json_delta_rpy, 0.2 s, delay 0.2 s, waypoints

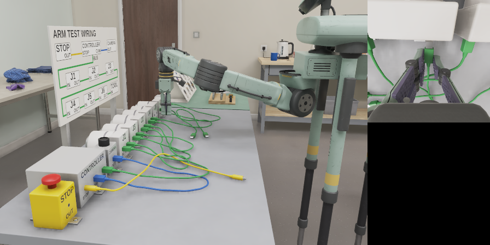R 748 -136 53, 0 0 -100, 2 -100 0, 15. Base. Camera 462 1211 398, 15 -95 -28, -99 -15 0

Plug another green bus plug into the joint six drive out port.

{"arm": {"position": {"x": 3.2, "y": -1.0, "z": -0.2}, "rotation": {"roll": -0.1, "pitch": 0.1, "yaw": -0.1}, "grip": 0.00}, "base": {"forward": 0.0, "left": 0.3, "turn_left": 0.0}}
